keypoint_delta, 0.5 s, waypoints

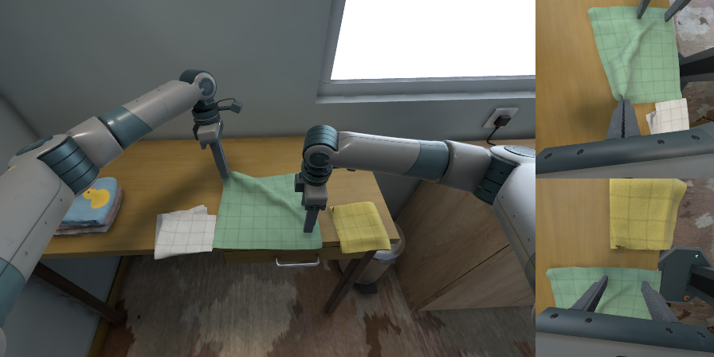R 111 625 407, 0 100 1, -2 1 -100, 78. L -130 580 527, 16 96 -23, 6 -24 -97, 2. Base. Head -3 49. Camera 1488, 0 76 66, 100 0 0

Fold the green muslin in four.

R486472546501500485501500515 L500500500500501504500499495 B500500500
